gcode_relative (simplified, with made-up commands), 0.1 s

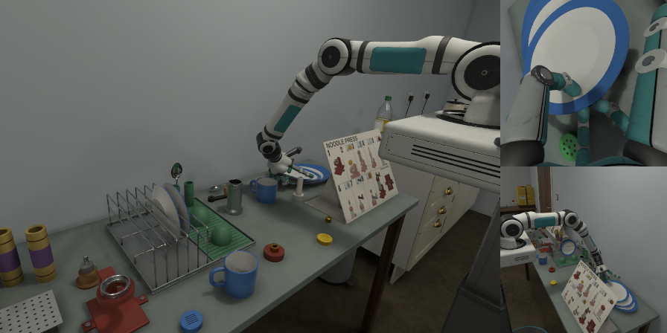R 684 -122 43, 7 -67 -74, -7 74 -67, 24, tips 0 -20 132, 110 -36 132, 12 16 133, -12 17 133, -109 -35 133. Base. Camera -98 817 552, 69 -63 -37, -65 -75 6

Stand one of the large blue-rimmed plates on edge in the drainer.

G91 G1 X0.0 Y0.0 Z0.0 A0.0 B0.0 C0.0 S21.9
M100 (middle) -1.0 -0.8 0.0
M100 (ring) 1.9 -2.4 -0.2
M100 (little) -1.3 -0.1 -1.4
